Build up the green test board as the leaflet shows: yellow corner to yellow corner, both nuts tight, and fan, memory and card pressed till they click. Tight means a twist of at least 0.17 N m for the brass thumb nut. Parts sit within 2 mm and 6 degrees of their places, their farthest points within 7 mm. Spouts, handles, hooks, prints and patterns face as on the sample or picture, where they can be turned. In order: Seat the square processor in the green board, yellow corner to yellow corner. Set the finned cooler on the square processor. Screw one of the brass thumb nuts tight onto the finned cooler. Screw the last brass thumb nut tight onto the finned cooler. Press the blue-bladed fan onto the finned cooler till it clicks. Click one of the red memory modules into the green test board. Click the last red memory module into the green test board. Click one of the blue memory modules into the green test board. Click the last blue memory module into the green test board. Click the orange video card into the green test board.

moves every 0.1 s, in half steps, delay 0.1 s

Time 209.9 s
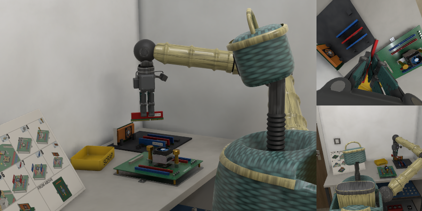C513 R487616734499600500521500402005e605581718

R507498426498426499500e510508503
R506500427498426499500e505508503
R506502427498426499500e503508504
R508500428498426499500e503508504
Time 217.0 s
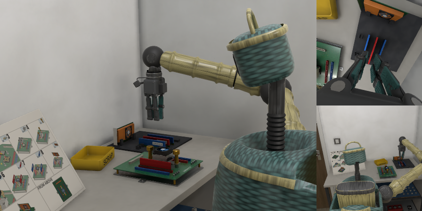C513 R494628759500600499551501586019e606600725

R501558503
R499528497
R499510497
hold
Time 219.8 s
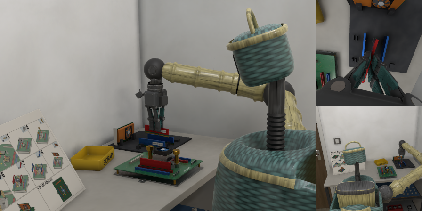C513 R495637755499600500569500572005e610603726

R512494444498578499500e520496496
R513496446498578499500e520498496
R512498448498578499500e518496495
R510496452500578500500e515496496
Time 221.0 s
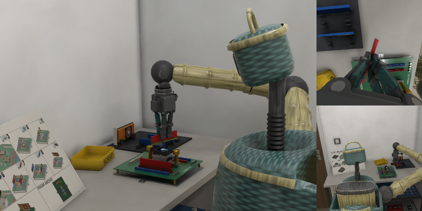C513 R502635723499600500556500417005e621600723

R511502450500578500500e509492495
R511504445500578500500e509494495
R513506442498578499500e509494495
R513512442498576499500e509494495
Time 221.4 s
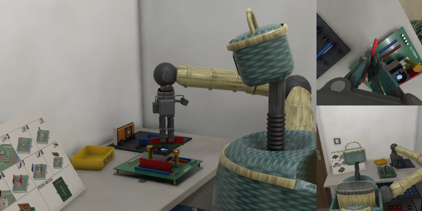C513 R505636711499600500500500400005e623599722

R509520449498564499500e507500499
R508524461498550499500e504502500
R503518479498528499500
R502508492
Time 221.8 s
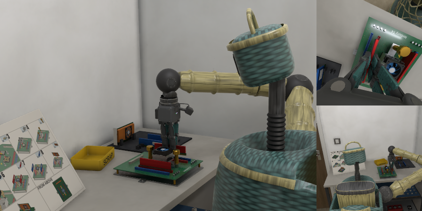C513 R507640701500600500453500412005e624598722

hold
hold
hold
R501500498
R502502496
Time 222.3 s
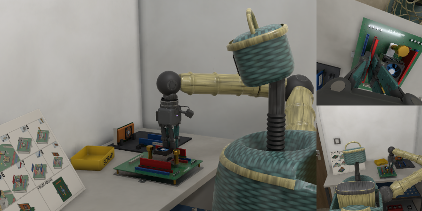C513 R507641700500600499450499414005e625598722

R501504498
R498504499
R498506499
R501508498
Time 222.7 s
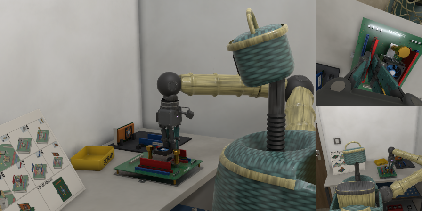C513 R507642700500600499450499414005e625599722

R501508498
R501510498
R501514498
R501518498
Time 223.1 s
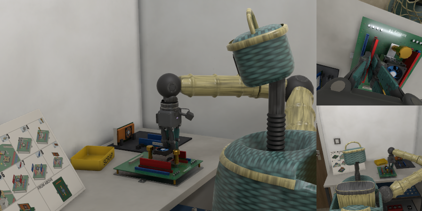C513 R507643700500600499450499414005e625599722

R501524498
R501526498500500500500
R501526498
hold
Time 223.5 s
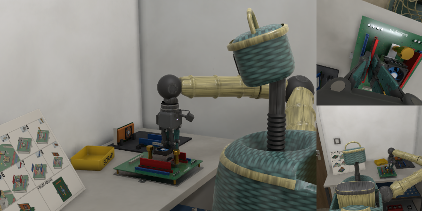C513 R507645700499600500450500414006e625600722

hold
R501510498
R501502498
R501498498
R501496498
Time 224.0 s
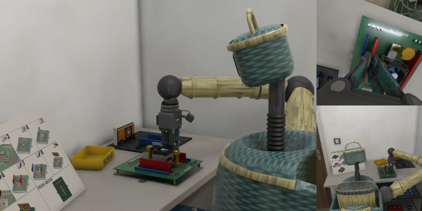C513 R507645700499600500450499414005e625600722

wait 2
R501496498501500498510
R501498498501500498509
hold
R501500498498500499500
hold
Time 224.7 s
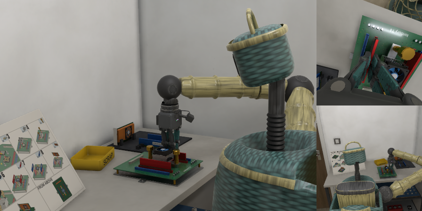C513 R507645700499600500449500414005e625599722

hold
hold
hold
hold
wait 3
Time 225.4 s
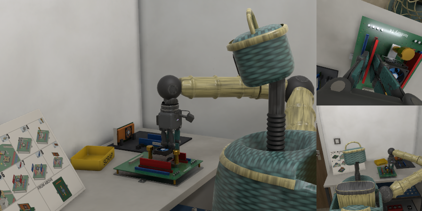C513 R508645699500600499449499414015e625599722

R500476500
R497452505500500500504
R490440524
R482444551e483484498
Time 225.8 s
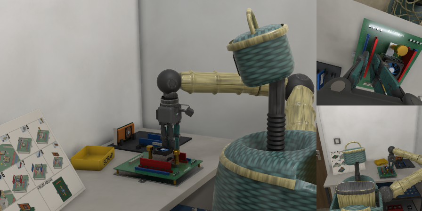C513 R507638701500600499450499414019e625597721

R471466582e476494504
R464488605e471496506
R462500615e466494506
R461502617e464494505
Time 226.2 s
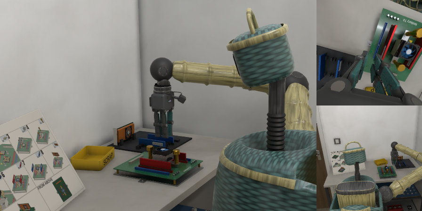C513 R501632720500600499450499414019e620595722

R462500615e455492505
R463504613e454492504
R467518600e457500506
R474534581e466506506
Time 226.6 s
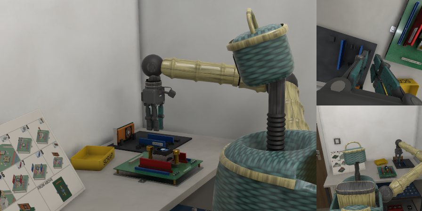C513 R493632745500600498449498414019e611593723

R483544548e481512506
R493544519e497516505
R498528504
R500510500
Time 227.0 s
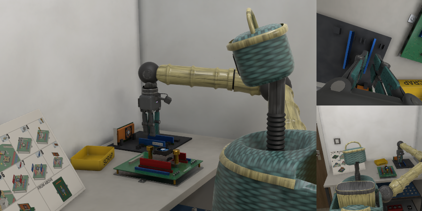C513 R490641754500600499449499414019e605596724

hold
hold
R501512498
R500526496502500501500
R500530496
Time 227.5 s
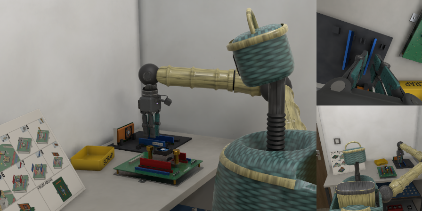C513 R490643754500600499449499414019e606596724

R501526498
R500516500
R498508499
hold
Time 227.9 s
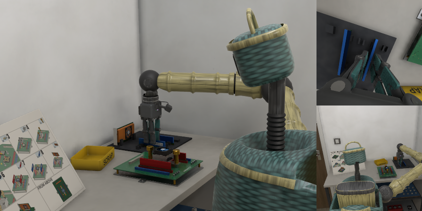C513 R490649754499600500449500414019e607598725

hold
R501498498500500500481
hold
hold
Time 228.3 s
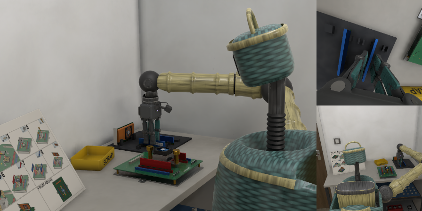C513 R490649754499600500449500414018e607598725

hold
hold
hold
R500480500
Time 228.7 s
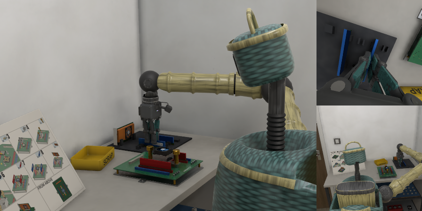C513 R490649754499600500449500414005e607598725

R500462500
R499450497e495488497
R499444497500496500500e493488496
R499426497501478498500e490478493
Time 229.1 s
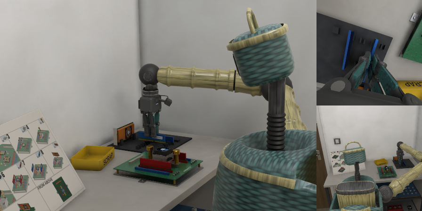C513 R490641754499600500450500414005e606596724

R500408491501456498500e489470490
R498416463500440500500e495474491
R498438435500432500500e505484494
R502470419500428500500e510496498
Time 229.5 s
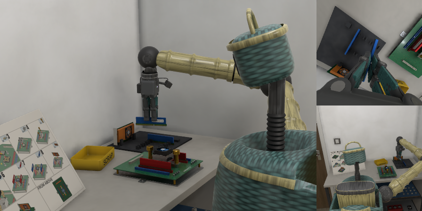C513 R490624749499600500484500401005e605591722

R500490413500426500500e512502499
R500500413498424499500e511506501
R499500415498424499500e504504502
R499500420498424499500e502502501
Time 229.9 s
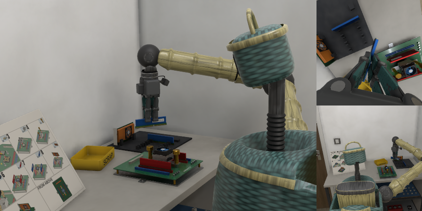C513 R490621730499600500540501408005e607591722

R500500422498424499500e502504501
R500500422498426499500e497502501
R500500422500426500500e495502502
R500500422500424500500e493502501
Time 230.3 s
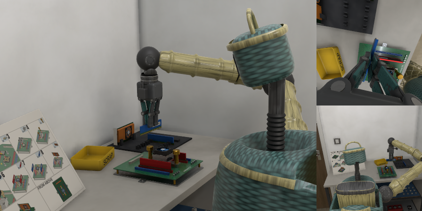C513 R490621713500600500583500445005e607591722

R500500422498424499500e493500501
R500500422498426499500e484500501
R500500422498426499500e484498501
R499500420498424499500e482496500
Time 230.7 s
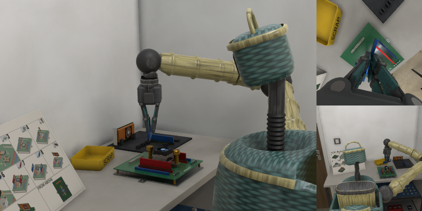C513 R490621696500600501600500499005e605591723

R499500415498424499500e478496500
R501506411498426499500e473498500
R500520413498426499500e472500502
R499554437498428499500e480518508
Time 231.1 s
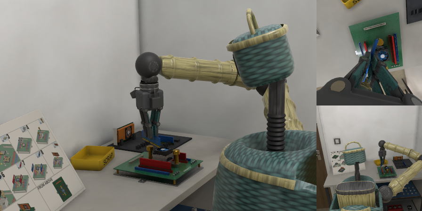C513 R491622678500600500584500554005e600590722

R501582467498434499500e489538514
R502578487498452499500
R500554496499470502500
R499528497499486502500
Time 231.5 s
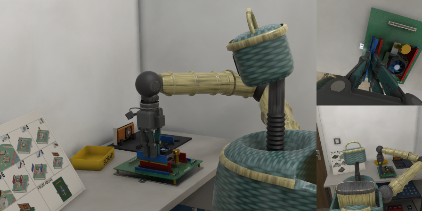C513 R491637671500600500554500584005e597595724

R501510498
R500502500
hold
hold
R498502499
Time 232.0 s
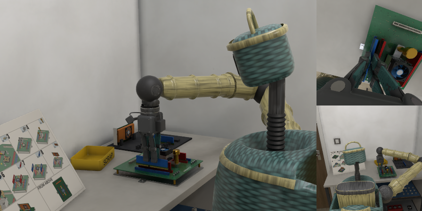C513 R491640671500600500551500586005e597597725

R498506499
R500508500
R500508500
R500510500
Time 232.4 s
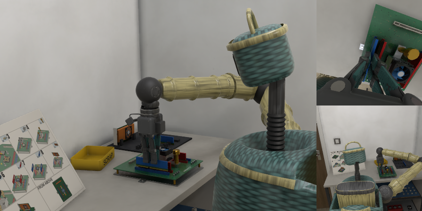C513 R491641671500600500551500586005e597598725

R498510499
R501510498
R501512498
R501516498
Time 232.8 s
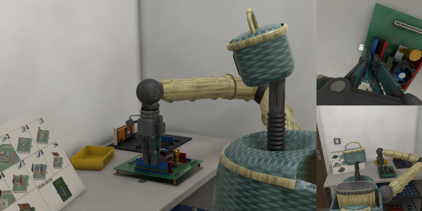C513 R490643671500600500551500586005e597598725

R501520498
R501524498
R500526500
R500522500
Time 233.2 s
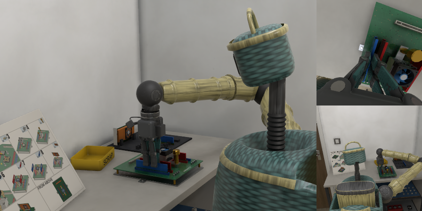C513 R490644671499600500551500586006e597598725

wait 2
R501510498
R501502498e499506502
R501498498
R500496500
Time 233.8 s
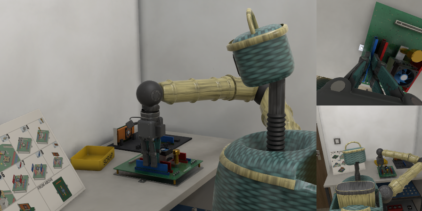C513 R490644671499600500551500586005e597599726

hold
hold
R501498498501500498510
R499500497501500498504
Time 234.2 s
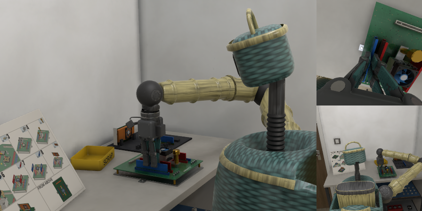C513 R490644671499600500551501586005e597599726

hold
hold
hold
hold
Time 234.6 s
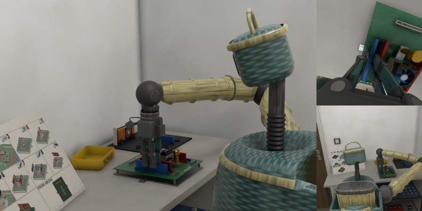C513 R490644671500600500551500586016e597599725

hold
hold
hold
R500478500
R501452503500500500509
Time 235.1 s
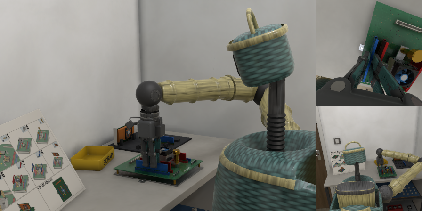C513 R490644671500600500551500586010e597599726

R501426516
R501416534e510482494
R504428564e521498499
R508452593e530508502
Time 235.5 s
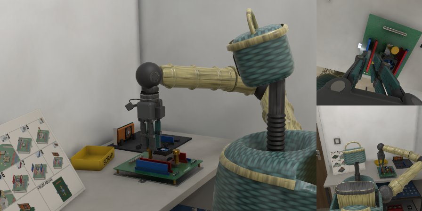C513 R491627676500600500551500586019e598594724

R508478611e531518504
R508494615e533524505
R509502618e529524505
R510502616e525520503
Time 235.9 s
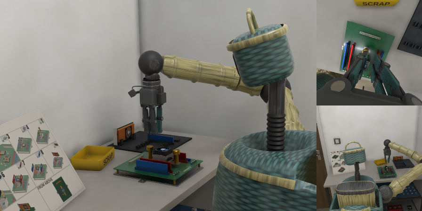C513 R493623700500600499551501586019e605598725

R510502616e519516503
R509502618e514516503
R509502618e507514504
R509502618
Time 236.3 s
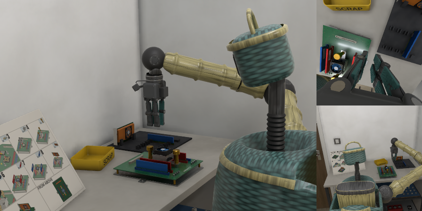C513 R495623726500600499551501586019e609602726

R507502617
R508504615
R509514614e489510504
R508532606e488516505
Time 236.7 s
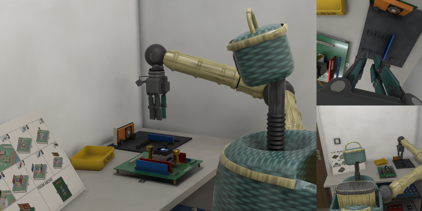C513 R497623752500600499551501586019e609603726

R506560583e495524506
R502578555
R502572528
R501550507
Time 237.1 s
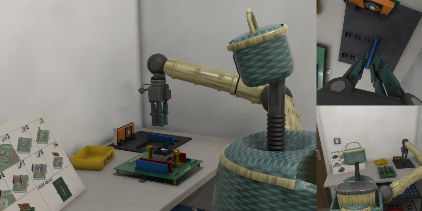C513 R498636768500600499551501586019e607607727

R501526498
R501510498
hold
R498500499
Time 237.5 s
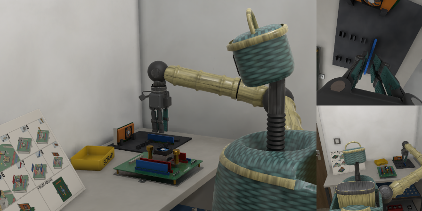C513 R498642768500600500551500586019e609609727

hold
hold
R500512500
R500526500
R498530499
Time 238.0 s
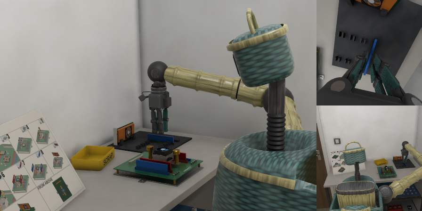C513 R498643769500600500551500586019e609610728

R499526497
R499518497
R499508497
hold
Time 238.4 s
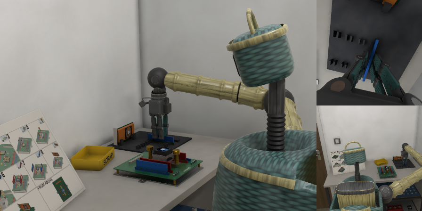C513 R498649769500600500551500586019e609611728

hold
R500498500500500500481
hold
hold
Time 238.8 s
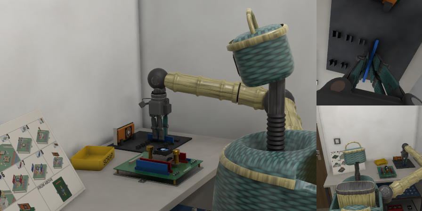C513 R498649769500600500551500586007e609611728

R499498497
hold
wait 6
R501478498e497502501
R499460497
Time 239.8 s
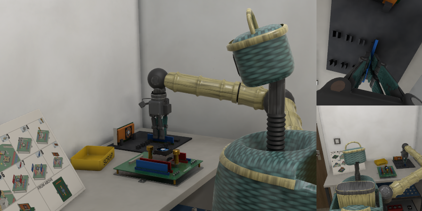C513 R498649769500600500551500586005e609611728

R499452497
R499450493
R505456467
R513464437
